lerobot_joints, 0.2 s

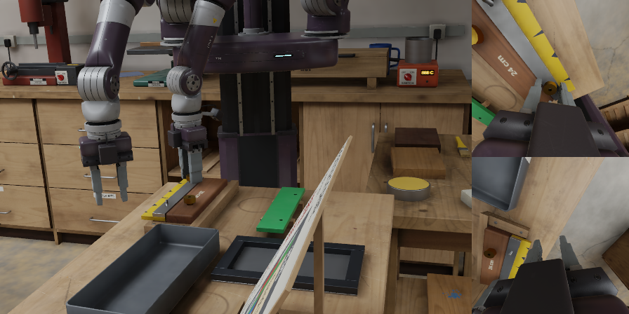R joints 13 67 16 54 0 42 -32, 565 -305 91, 0 0 -100, 34 -94 0, 38. L joints -51 60 26 66 0 28 -8, 349 -166 57, -1 0 -100, -85 -53 0, 35. Torso joints 886. Base. Camera 1640 -26 478, -96 -3 -28, -1 100 -5
{"right_j1.pos": 12.8, "right_j2.pos": 67.3, "right_j3.pos": 16.2, "right_j4.pos": 54.2, "right_j5.pos": -0.1, "right_j6.pos": 42.4, "right_j7.pos": -32.3, "right_grip.pos": 40, "left_j1.pos": -50.9, "left_j2.pos": 60.0, "left_j3.pos": 26.2, "left_j4.pos": 65.8, "left_j5.pos": 0.3, "left_j6.pos": 28.2, "left_j7.pos": -7.7, "left_grip.pos": 37, "t1.pos": 885.7, "forward.pos": 0.0, "left.pos": 0.0, "turn_left.pos": 0.0}

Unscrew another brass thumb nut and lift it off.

{"right_j1.pos": 12.8, "right_j2.pos": 67.4, "right_j3.pos": 16.2, "right_j4.pos": 54.2, "right_j5.pos": -0.1, "right_j6.pos": 42.4, "right_j7.pos": -32.3, "right_grip.pos": 40, "left_j1.pos": -50.9, "left_j2.pos": 59.9, "left_j3.pos": 26.3, "left_j4.pos": 65.8, "left_j5.pos": -0.1, "left_j6.pos": 28.4, "left_j7.pos": -35.8, "left_grip.pos": 37, "t1.pos": 885.7, "forward.pos": -0.1, "left.pos": 0.0, "turn_left.pos": 0.0}
